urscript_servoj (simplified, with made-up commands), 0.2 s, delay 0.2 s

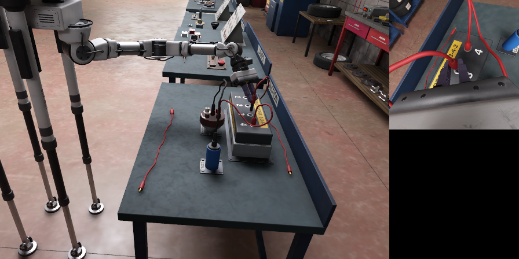R joints -40 83 77 67 -103 -60 35, 965 -41 979, 41 -58 -70, -82 -57 0, 18. Torso joints 642. Base. Camera 732 -1163 1502, 0 85 -53, 100 4 6
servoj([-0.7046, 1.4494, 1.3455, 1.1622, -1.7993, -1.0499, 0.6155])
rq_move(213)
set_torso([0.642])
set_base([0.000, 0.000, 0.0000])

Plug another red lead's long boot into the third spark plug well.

servoj([-0.7135, 1.4215, 1.3732, 1.1732, -1.7891, -1.0117, 0.6329])
rq_move(254)
set_torso([0.643])
